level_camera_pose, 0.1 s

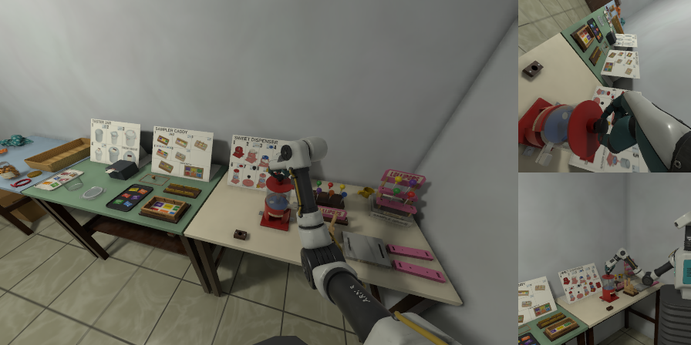R 88 428 561, 16 91 39, -92 -1 40, 12, tips 8 28 124, 17 65 124, 7 44 69, -10 40 61, -21 39 56. Base. Camera 681, 0 59 81, 100 -1 0
R522607390516591539408499540012t500500500i500500500m500500500r500500500l500500500 B500500500

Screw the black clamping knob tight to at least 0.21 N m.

R522607390508591541402499521000t515542479i505464482m500500497r500500498l500501498 B500500499
